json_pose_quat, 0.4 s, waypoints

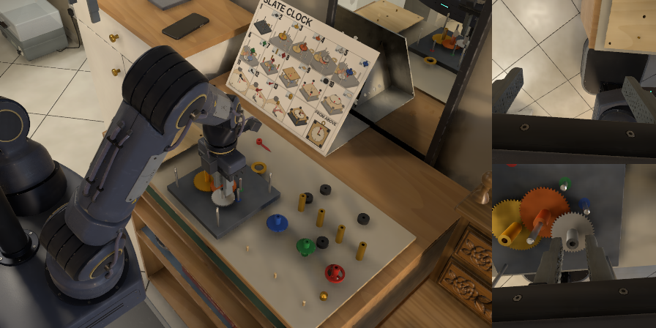R 400 -153 85, 0 -1 -100, 1 -100 1, 24. L 364 340 338, 0 0 -100, 0 -100 0, 110. Base. Camera -46 -748 914, 46 53 -71, 76 -65 1
{"right": {"position": [0.400, -0.153, 0.085], "rotation": [0.004, 1.000, 0.004, 0.001], "gripper": 0.024}, "left": {"position": [0.364, 0.340, 0.338], "rotation": [0.000, 1.000, 0.000, -0.001], "gripper": 0.110}, "base": [0.000, 0.000, 0.000]}

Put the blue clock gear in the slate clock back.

{"right": {"position": [0.424, -0.215, 0.107], "rotation": [0.004, 1.000, 0.004, 0.000], "gripper": 0.030}, "left": {"position": [0.364, 0.341, 0.338]}}
